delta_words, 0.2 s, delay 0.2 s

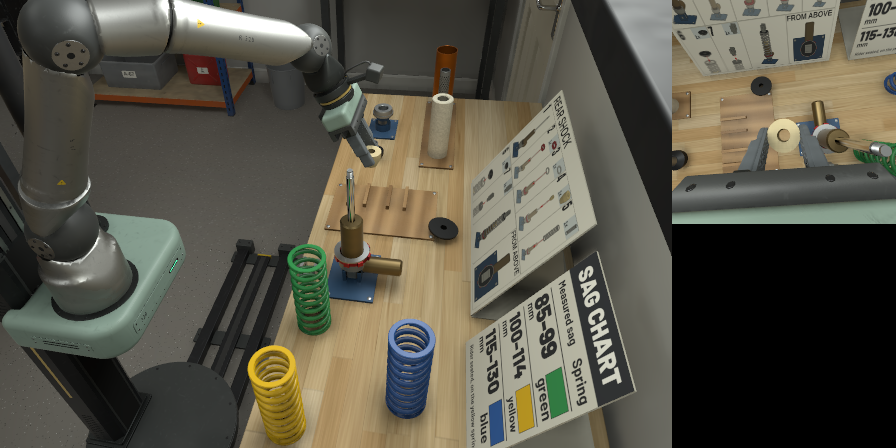R 39 550 791, 45 89 -10, -23 1 -97, 36. Camera 800, -3 68 74, 100 4 0

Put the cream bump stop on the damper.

R left 29 up 64 near 66 cw 12 tipright 1 close 16
